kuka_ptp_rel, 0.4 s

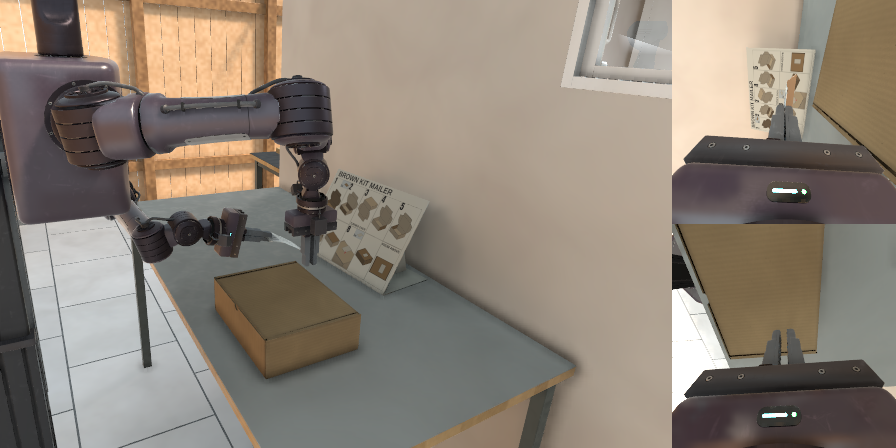R joints 100 32 -112 95 -73 7 63, 495 -143 1001, 0 0 -100, 100 0 0, 8. L joints 16 20 -85 108 84 -32 -88, 461 22 1004, 97 0 -25, -25 0 -97, 0. Torso joints 829. Base. Camera -10 -1013 1461, 52 78 -34, 85 -53 6

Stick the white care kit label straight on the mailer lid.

R: PTP_REL {A1 -0.06, A2 -0.31, A3 -0.01, A4 -0.34, A5 -0.03, A6 0.09, A7 -0.03}
R: GRIP(9.1)
L: PTP_REL {A1 0.07, A2 0.20, A3 0.08, A4 0.02, A5 -0.21, A6 -0.14, A7 0.29}
L: GRIP(0.0)
SET_base({forward -37.8, left -89.4, turn_left 0.00})
